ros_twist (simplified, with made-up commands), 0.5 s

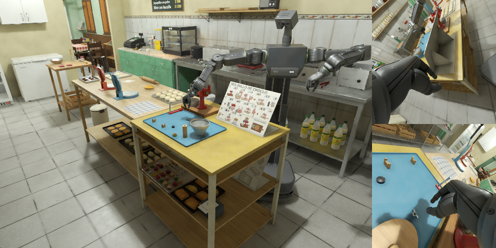R 406 -696 118, 0 0 -100, -39 -92 0, 5, tips 13 27 105, 13 52 105, 6 37 62, -8 34 55, -18 33 50. L 477 107 293, 0 0 -100, 5 100 0, 7, tips 12 -26 104, 13 -53 105, 5 -37 62, -8 -34 55, -18 -33 50. Base. Camera 2073 -355 765, -89 -19 -42, -19 98 -3

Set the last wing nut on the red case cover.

right_twist: {linear: {x: -0.001, y: 0.001, z: -0.058}, angular: {x: -0.01, y: 0.01, z: 0.00}}
right_gripper: {position: 0.012}
right_thumb: {thumb_x: 0.000, thumb_y: -0.010, thumb_z: 0.000}
right_index: {index_x: -0.002, index_y: 0.010, index_z: 0.000}
right_middle: {middle_x: 0.000, middle_y: 0.000, middle_z: 0.000}
right_ring: {ring_x: 0.000, ring_y: 0.000, ring_z: 0.000}
right_little: {little_x: 0.000, little_y: 0.000, little_z: 0.000}
left_twist: {linear: {x: -0.001, y: -0.001, z: 0.001}, angular: {x: 0.00, y: 0.00, z: 0.00}}
left_gripper: {position: 0.007}
left_thumb: {thumb_x: 0.000, thumb_y: 0.000, thumb_z: 0.000}
left_index: {index_x: 0.000, index_y: 0.000, index_z: 0.000}
left_middle: {middle_x: 0.000, middle_y: 0.000, middle_z: 0.000}
left_ring: {ring_x: 0.000, ring_y: 0.000, ring_z: 0.000}
left_little: {little_x: 0.000, little_y: 0.000, little_z: 0.000}
cmd_vel: {linear: {x: 0.000, y: 0.000}, angular: {z: 0.000}}
